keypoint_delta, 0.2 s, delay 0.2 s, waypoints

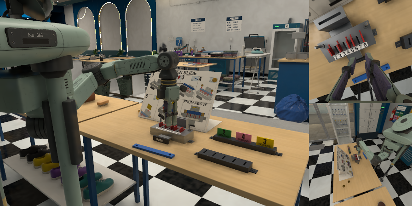R 53 318 910, 0 100 1, 47 0 -88, 25. Base. Camera 415, -1 26 97, 100 3 0

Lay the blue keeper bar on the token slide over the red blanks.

R480500470510500509487500487 B501500500
